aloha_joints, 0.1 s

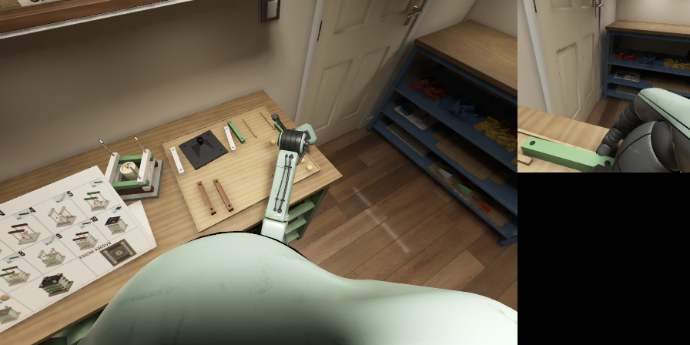R joints 33 17 105 -8 -75 56, 629 -352 33, 52 10 -85, 18 -98 0, 2, tips 19 42 149, 21 73 150, 8 52 81, -13 49 72. Torso joints 582. Base. Camera 97 -23 700, 52 -18 -83, -33 -95 0
[0.581, 0.300, 1.826, -0.146, -1.309, 0.974, 0.02, 0.019, 0.042, 0.149, 0.021, 0.073, 0.150, 0.008, 0.052, 0.081, -0.013, 0.049, 0.072, 0.582, 0.000, 0.000, 0.000]

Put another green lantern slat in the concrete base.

[0.581, 0.301, 1.828, -0.146, -1.313, 0.974, 0.00, 0.021, 0.057, 0.143, 0.024, 0.057, 0.145, 0.008, 0.052, 0.077, -0.013, 0.050, 0.069, 0.583, 0.000, 0.000, 0.000]
